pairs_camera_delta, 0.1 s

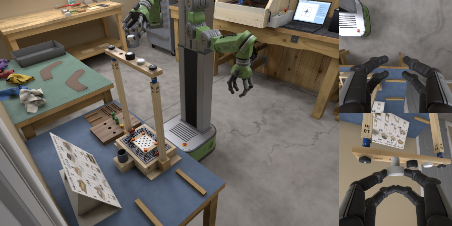R -185 -368 1092, -39 88 -28, 87 25 -42, 28, tips 18 -21 146, 18 23 146, -18 5 140, -18 -5 141. L 344 -105 1165, 7 80 60, 66 41 -62, 30, tips 18 23 147, 18 -23 147, -18 -23 147, -18 23 146. Base. Camera 1663, -6 -80 -60

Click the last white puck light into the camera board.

R: position x=-25 y=+17 z=-29 rotation rx=-1.2 ry=-0.5 rz=-0.1 grip=-15 thumb thumb_x=+0 thumb_y=+31 thumb_z=-15 index index_x=+1 index_y=-45 index_z=-26 middle middle_x=+0 middle_y=-24 middle_z=-15 ring ring_x=+0 ring_y=+24 ring_z=-15 | L: position x=+0 y=+0 z=+0 rotation rx=+0.1 ry=+0.0 rz=+0.0 grip=-1 thumb thumb_x=+0 thumb_y=+0 thumb_z=+0 index index_x=+0 index_y=+0 index_z=+0 middle middle_x=+0 middle_y=+0 middle_z=+0 ring ring_x=+0 ring_y=+0 ring_z=+0 | base forward=+0 left=+0 turn_left=+0.0
